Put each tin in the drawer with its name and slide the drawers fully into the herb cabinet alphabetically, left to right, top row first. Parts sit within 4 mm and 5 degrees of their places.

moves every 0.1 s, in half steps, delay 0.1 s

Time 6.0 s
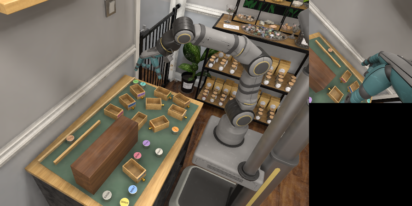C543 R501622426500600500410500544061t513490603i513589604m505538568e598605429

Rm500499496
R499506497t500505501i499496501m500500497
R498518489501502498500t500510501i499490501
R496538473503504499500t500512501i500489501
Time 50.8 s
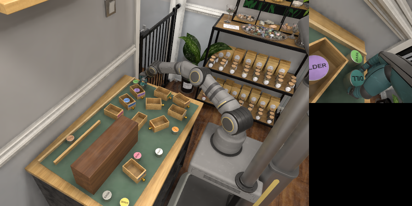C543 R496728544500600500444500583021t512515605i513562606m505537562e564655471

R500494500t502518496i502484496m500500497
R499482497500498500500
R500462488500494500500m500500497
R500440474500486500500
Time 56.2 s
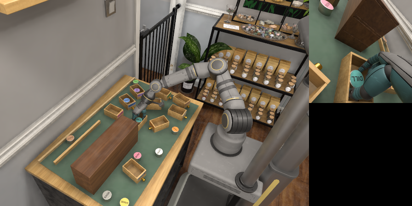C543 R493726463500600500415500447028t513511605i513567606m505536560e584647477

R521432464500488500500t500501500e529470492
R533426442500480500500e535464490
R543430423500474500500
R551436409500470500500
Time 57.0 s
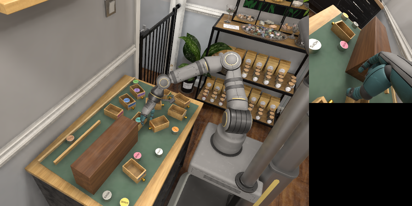C543 R505707442500600501431501428027t513512605i513567606m505536562e594635472

R559540395498466499500
R557544401498466499500
R548546414498472499500
R537548436497478501500
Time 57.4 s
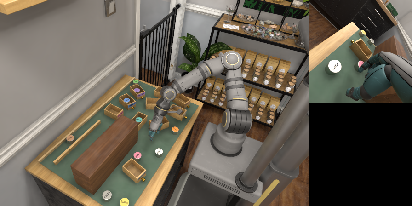C543 R516714421500600501449501414027t513512605i513567606m505536562e592635472

R524550459499486502500
R512554482
R504550493
R500544500
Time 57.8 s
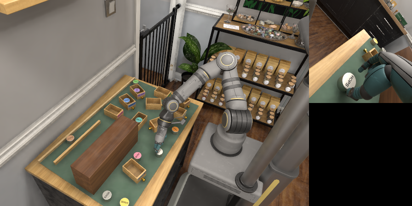C543 R520723414499600500456500410027t513512605i513567606m505536562e587637473

R500530500
hold
hold
hold
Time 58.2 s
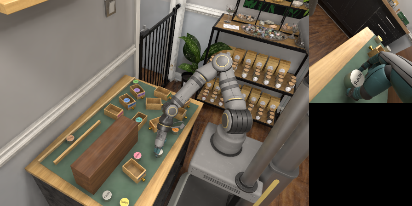C543 R520728414499600500456500410027t513512605i513567606m505536562e585638473

hold
hold
R499498502
R498498503
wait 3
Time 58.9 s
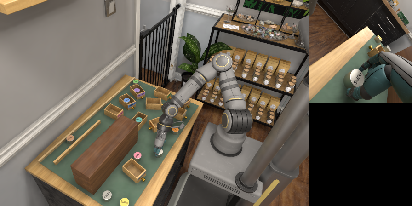C543 R520727414499600500456500410027t513512605i513567606m505536562e586638473

Rt500503500i500497500
Rt500505500i500495500
Ri500495500
Rt500505500i500495500
Rt500501500i500498500
Rt500506499i500493499m500500499
Rt501512497i501487497m500500497
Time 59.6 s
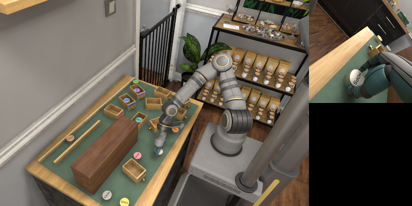C543 R520727414499600500456500410022t513515605i513563606m505536562e586638473

Rt501517496i502483496
R500498500m500500497
R501490503t501517496i502483496m500500497
R503478507500504500500
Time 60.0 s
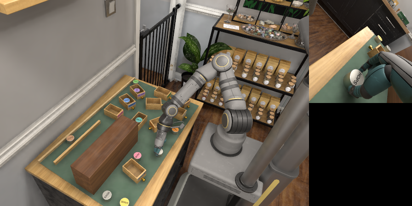C543 R520727414499600500456500410019t513517604i513561605m505536559e586638473

R509466523500512500500m500500497
R515460543501520498500
R525462568498532499500
R530468586498540499500m500500498e604486491
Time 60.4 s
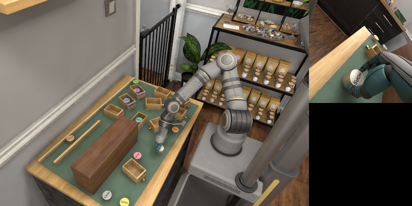C543 R522722419500600501449500414019t513517604i513561605m505536556e595635472

R536474599500546500500
R536476602501546498500
R538478603501548498500m500501499
R536478602500548500500
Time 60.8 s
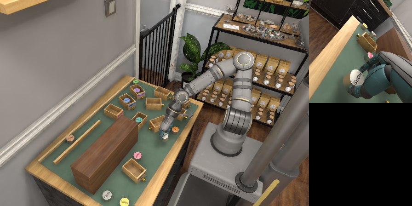C543 R528717435500600500428500430019t513517604i513561605m505536554e614632468

R535480604500548500500
R535482604500548500500
R535486604500548500500
R538492603500548500500
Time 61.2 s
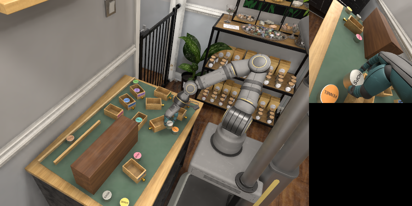C543 R534714453500600500411500454020t513517604i513561605m505537553e627631461

R538496603501548498500
R536500602501548498500
R533502600501548498500
R533506593500544500500
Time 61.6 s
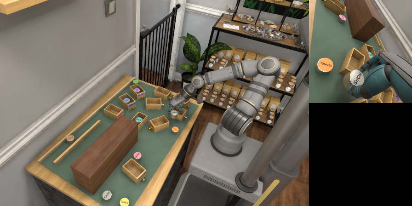C543 R541713471500600500402500482020t513517604i513561605m505537553e631629455

R525506576500536500500
R520508554500524500500
R509504530500514500500
hold
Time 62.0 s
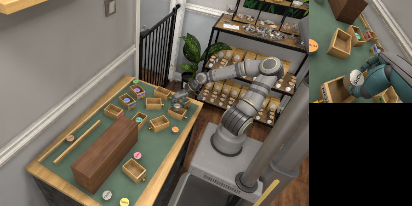C543 R545714483500600499400500501020t513517604i513561605m505537553e632628454

hold
R498500499501500498500
hold
hold
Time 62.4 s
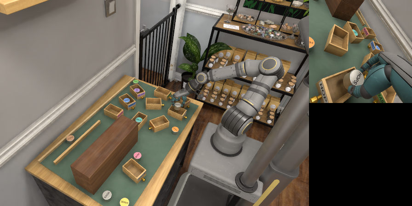C543 R546714484500600500400500504020t513517604i513561605m505537553e632628454

R497520501
R497538501
R497556501
R497558501
